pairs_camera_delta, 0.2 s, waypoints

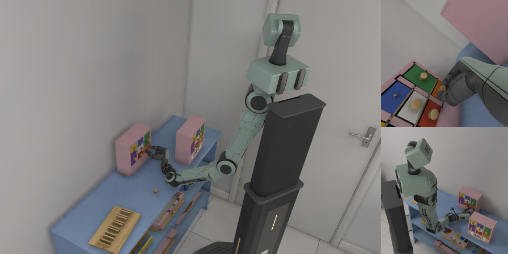R -239 135 2028, -88 -32 34, 46 -48 75, 8, tips 20 38 148, 21 75 150, 8 54 75, -14 52 68. Base. Camera 1375, 8 -82 -57

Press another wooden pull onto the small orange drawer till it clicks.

position x=+0 y=+0 z=+0 rotation rx=-0.4 ry=-0.1 rz=+0.6 grip=+11 thumb thumb_x=+0 thumb_y=-7 thumb_z=+0 index index_x=-1 index_y=+8 index_z=-1 middle middle_x=+0 middle_y=-2 middle_z=+9 ring ring_x=+0 ring_y=-3 ring_z=+8 | base forward=+0 left=+0 turn_left=+0.0
